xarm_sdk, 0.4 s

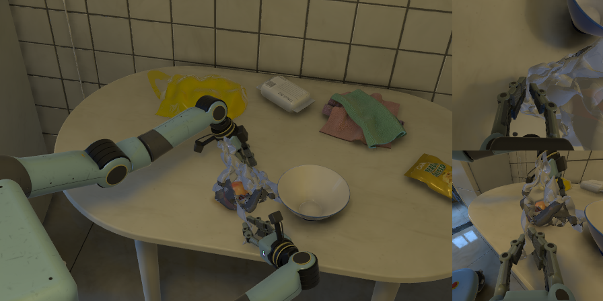R 624 65 52, 3 96 -29, 100 -3 -1, 1. L 762 256 29, 38 -27 -89, -58 -81 0, 7. Camera 15 -733 1234, 41 61 -68, 83 -55 1
right.set_servo_cartesian([624.0, 64.5, 52.0, -177.9, -73.1, 86.3])
right.set_gripper_position(11)
left.set_servo_cartesian([762.4, 256.0, 28.7, -179.9, -27.6, -35.8])
left.set_gripper_position(57)

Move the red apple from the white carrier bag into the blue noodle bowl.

right.set_servo_cartesian([624.2, 64.5, 51.9, -177.9, -73.1, 86.3])
right.set_gripper_position(10)
left.set_servo_cartesian([756.3, 267.6, 60.3, -180.0, -27.5, -35.7])
left.set_gripper_position(50)
